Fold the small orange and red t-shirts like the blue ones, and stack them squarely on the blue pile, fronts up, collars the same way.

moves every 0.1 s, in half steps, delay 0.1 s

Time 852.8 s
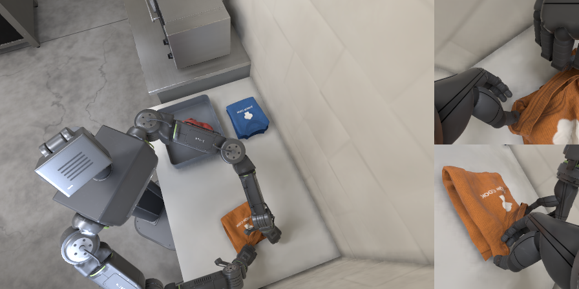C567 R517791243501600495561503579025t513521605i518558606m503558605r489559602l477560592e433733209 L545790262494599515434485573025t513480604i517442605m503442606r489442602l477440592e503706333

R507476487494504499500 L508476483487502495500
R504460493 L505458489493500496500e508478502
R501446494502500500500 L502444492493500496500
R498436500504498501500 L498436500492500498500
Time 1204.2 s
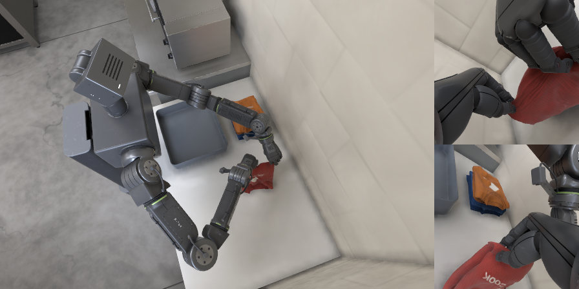C567 R523758336508600505540492591003t511526605i517543606m502542605r489540603l477540592e479708247 L551758340523596488467520592000t511468605i516456606m502456606r489462602l477460591e469718403

R516478553500494498500 L517480558500494500500e512474542
R516478551500494498500 L514478559500494500500e512474544
R514476551500494498500 L514478559500494500500e510472544
R512476552499494498500 L512476559500494500500e510472544
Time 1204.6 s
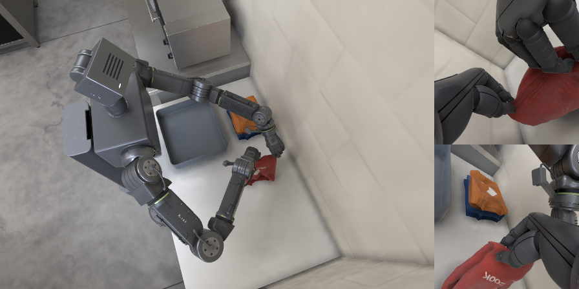C567 R525756343508599505538492592003t512526605i517543606m502542605r489540603l477540592e482710252 L553756348523597488465520591000t511468605i516456606m502456606r489462602l477460591e471715408

R512474552500494498500 L510476558500494500500e507476541
R510472552500494500500 L510472558500494500500
R511470548500494500500 L509472556500492500500
R509468547500492500500 L507468555500492500500
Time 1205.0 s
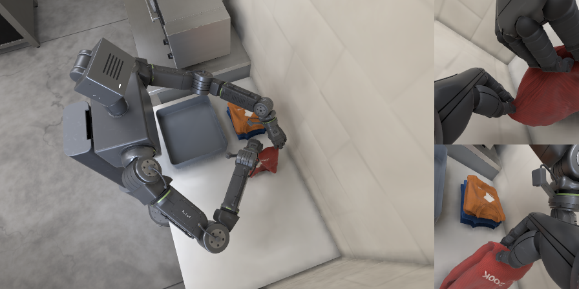C567 R528753351509599506535492593003t512526605i517543606m502542605r489540603l477540592e487712259 L556753357524597489462520590000t511468605i516456606m502456606r489462602l477460591e472711416

R507468545500492498500 L505468555500492500500
R507466547500492498500 L503466554500492500500
R505464547500492500500 L503464554500492500500
R503464546500492500500 L501464554500492498500
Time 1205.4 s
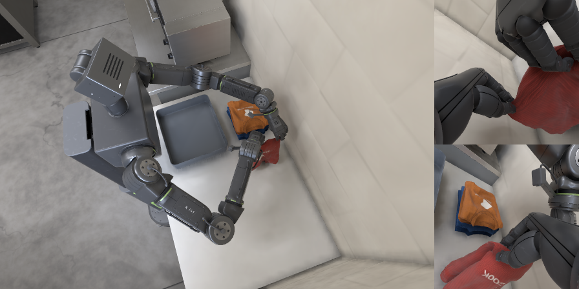C567 R529748358509599506531492595003t512526605i517543606m502542605r489540603l477540592e491712265 L557748365524597490458520589000t511468605i516456606m502456606r489462602l477460591e471710421

R501462546500492500500 L499464553500492500500
R497464545500492498500 L497464555500492500500
R495462544500494498500 L493462552500492500500
R493462546500494500500 L492462551500492500500
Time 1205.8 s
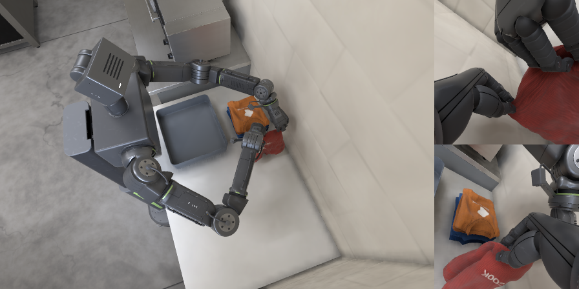C567 R530742366508599506526492596003t512527605i517543606m502542605r489540603l477540592e496711273 L558742375525597491454520586000t511468605i516456606m502456606r489462602l477460591e469708429

R491462543500494500500 L490464551500494500500
R491468537500494500500 L490468543500494500500
R490474531 L489476534
L493484521
